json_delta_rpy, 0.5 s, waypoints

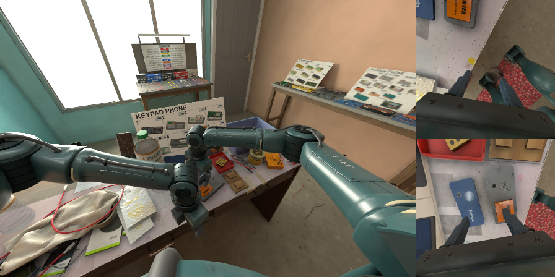R 491 -76 55, -1 1 -100, -87 -49 0, 74. L 319 -18 62, 0 0 -100, -88 -48 0, 64. Base. Head -14 36. Camera 114 -21 530, 78 -20 -59, -24 -97 0

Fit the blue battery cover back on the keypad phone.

{"right": {"position": {"x": 45.4, "y": 3.2, "z": -10.4}, "rotation": {"roll": 0.1, "pitch": -0.4, "yaw": 0.0}}, "left": {"position": {"x": 0.0, "y": 0.0, "z": -0.1}}, "base": {"forward": 0.0, "left": 0.1, "turn_left": 0.0}}
